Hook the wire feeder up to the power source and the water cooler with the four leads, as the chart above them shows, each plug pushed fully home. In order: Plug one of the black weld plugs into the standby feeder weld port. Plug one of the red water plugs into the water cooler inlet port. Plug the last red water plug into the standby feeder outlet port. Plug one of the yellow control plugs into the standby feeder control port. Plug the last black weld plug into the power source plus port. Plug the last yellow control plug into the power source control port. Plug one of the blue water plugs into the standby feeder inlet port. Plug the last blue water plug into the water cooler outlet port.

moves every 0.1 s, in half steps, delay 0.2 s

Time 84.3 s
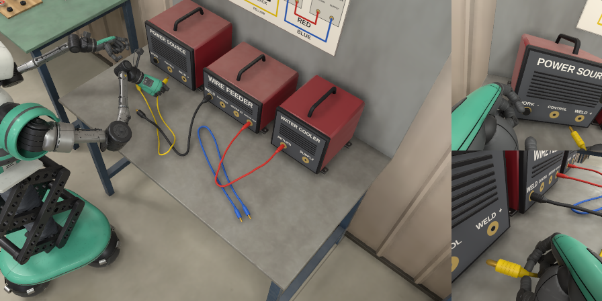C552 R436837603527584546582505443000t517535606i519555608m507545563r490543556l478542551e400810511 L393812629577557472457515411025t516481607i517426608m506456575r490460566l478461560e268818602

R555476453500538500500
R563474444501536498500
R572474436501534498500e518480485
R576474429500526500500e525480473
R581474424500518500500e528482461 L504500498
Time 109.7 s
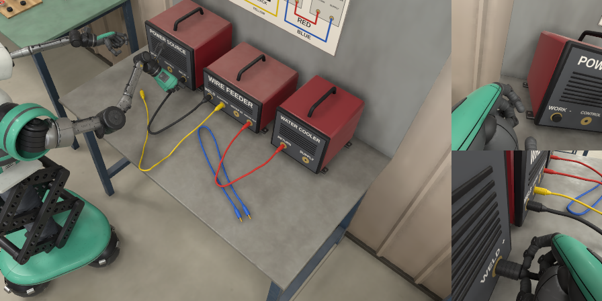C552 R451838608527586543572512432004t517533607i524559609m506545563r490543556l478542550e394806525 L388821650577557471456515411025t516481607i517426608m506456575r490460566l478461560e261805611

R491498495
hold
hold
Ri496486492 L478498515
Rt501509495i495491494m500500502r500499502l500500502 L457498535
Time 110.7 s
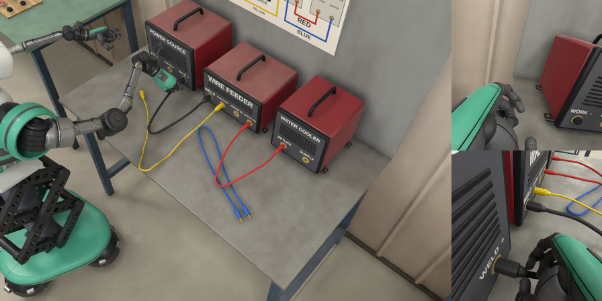C552 R449836608526586544573512433010t517528607i518565608m506542572r490541563l479539556e395806523 L373822663577557472456515411025t516481607i517426608m506456575r490460566l478461560e252803613

R480452483498484499500l500500502 Le494492503
R468466479497474501500t500500499l500500499 L500500500502500501500
R462478478496468500500l500500499
R459488479496464500500
R459492479496464500500
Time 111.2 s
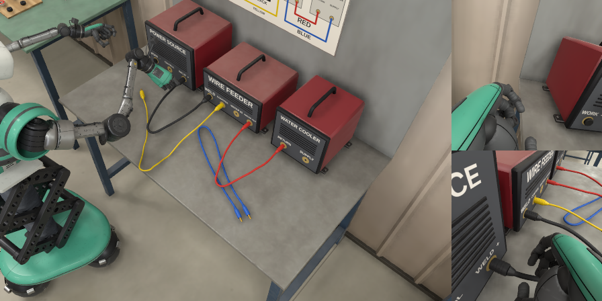C552 R442826603519587546583510445015t517526606i517568607m506543574r490540567l479539560e400808515 L370822666577557472456515412025t516481607i517426608m506456575r490460566l478461560e250802613

R459496479496464500500e519508447
R457500478497464498500
R457504478497464498500
R457508478496462500500
R458512480496462500500
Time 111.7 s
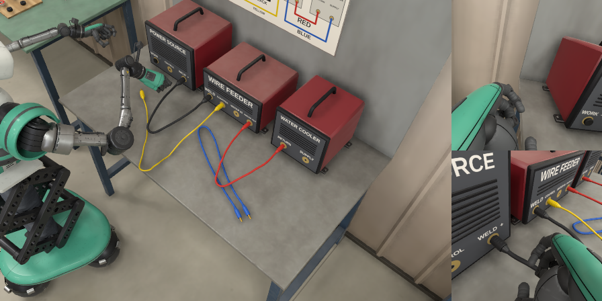C552 R431826598506588547596507474015t517525606i517568607m506543574r490540567l479539560e404811501 L370822666577557472456515412025t516481607i517426608m506456575r490460566l478461560e250802613

R458516480497464498500
R458522480497464498500
R459524479497464498500
R459526479497464498500
R463524481497466498500
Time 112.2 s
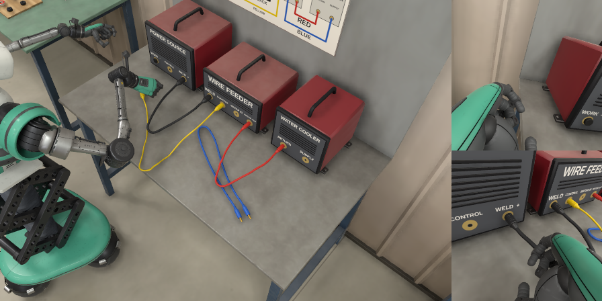C552 R419831592492590543599504509015t517525606i517568607m506543574r490540567l479539560e406813489 L370822666577557472456515412025t516481607i517426608m506456575r490460566l478461560e250802613

R470520485498472499500e506492462
R477514489498480499500e505490471
R486508492500490500500
hold
hold
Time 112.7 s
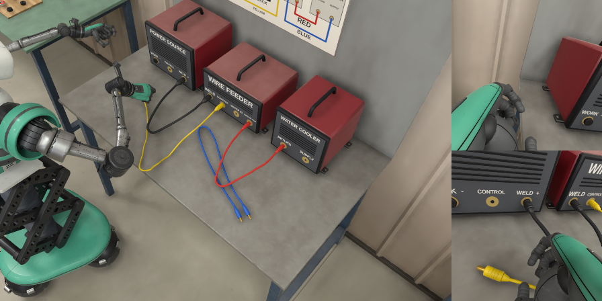C552 R412835589486591540596503527015t517525606i517568607m506543574r490540567l479539560e407812480 L370822666577558472456515412025t516481607i517426608m506456575r490460566l478461560e251802613

R502498501500500500500
R501502503
R496518519500498500500t500503499i500497499m500500499r500500499l500500499
R494538534t500501500i500499500m500501500l501500500
R491552539500498500500t500503499i500497499m500500499l500500499
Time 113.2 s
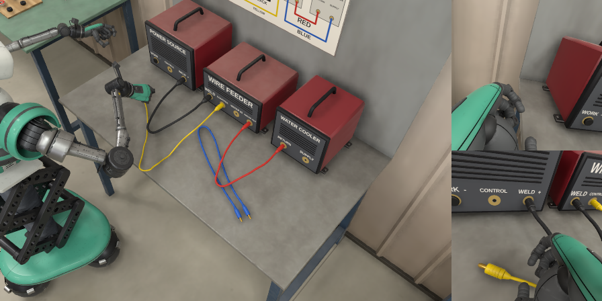C552 R412836590486591540596503528014t517526606i517568607m506543574r490540566l479539560e406812481 L370822666577558472456515412025t516481607i517426608m506456575r490460566l478461560e251802613

R493556533t500500501i500500501m500500501l500500501
R496548519l500500501
R499536506l501500500
R498518499
R498508499 L498498499
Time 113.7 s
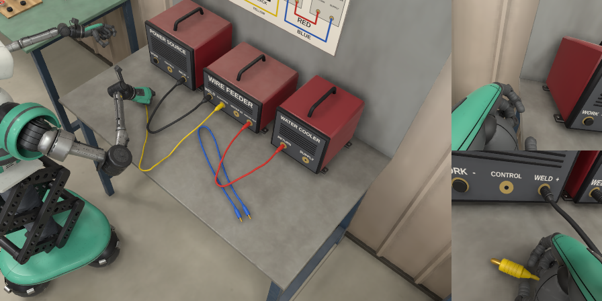C552 R411849597485591540596503529013t517527607i517567608m506543574r490540566l479539560e403818486 L370822666577558472456515412025t516481607i517426608m506456575r490460566l478461560e251802613

hold
hold
Rt501503500i500498501
Rt500505500i500495501
hold
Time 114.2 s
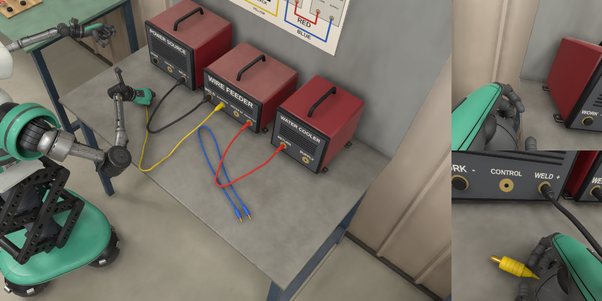C552 R411849597486590540596502528011t517529607i518566608m506543574r490540566l479539559e402818486 L370822666577557472456515412025t516481607i517426608m506456575r490460566l478461560e250802613

R498506499499498502500i500495500
Ri500495500
Rt500501500
Rt500502500i500496501
Rt500503500i500500501
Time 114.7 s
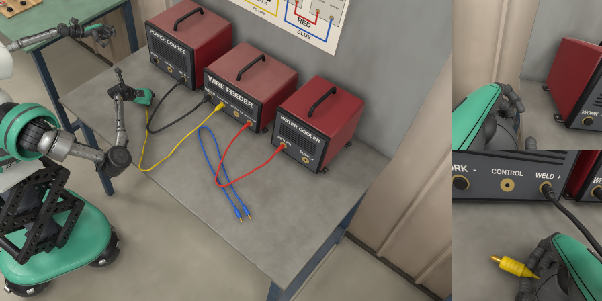C552 R411849597485590540596503529003t517533607i518559607m506543574r490540566l479539559e403818486 L370822666577557472456515412025t516481607i517426608m506456575r490460566l478461560e250802613

Rt500504500
Rt500501499i500498499
Rt501504498i501494498m500500498r500500498l500501498
Rt501507496i502491496m500500497r500500497l500500497
Rt501508496i502491496m500500497r500500497
